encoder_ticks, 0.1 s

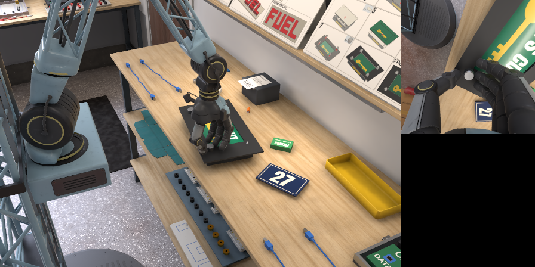R joints 16 17 14 135 -9 28 -19, 504 -31 79, 0 0 -100, 92 40 0, 30, tips 0 -28 176, 30 26 178, 0 26 178, -30 26 178. Torso joints 487. Camera 98 -1019 869, 29 77 -57, 93 -37 -2
2235,2247,2205,3580,1950,2371,1829,30,0,-28,176,30,26,178,0,26,178,-30,26,178,487

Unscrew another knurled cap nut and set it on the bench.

2174,2244,2140,3581,1990,2369,2050,30,0,-28,176,30,25,178,0,26,178,-30,26,178,487
